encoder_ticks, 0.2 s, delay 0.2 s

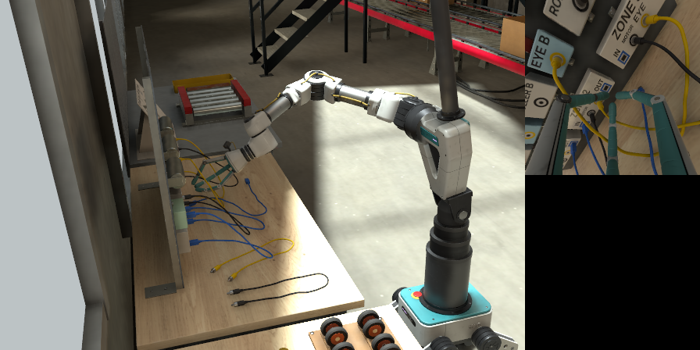R joints 118 48 -115 90 -140 40 74, 873 -270 100, 90 -2 -44, -44 0 -90, 15, tips 0 -14 198, 12 7 198, -12 7 198. Torso joints 212. Base. Camera 1006 1560 986, -18 -88 -43, -97 23 -7
3395,2599,743,3074,455,2502,2892,15,0,-14,198,12,7,198,-12,7,198,212,0,0,2048

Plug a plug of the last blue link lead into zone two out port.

3490,2652,712,3168,628,2602,2799,21,0,-17,199,15,9,200,-15,9,199,211,0,0,2048
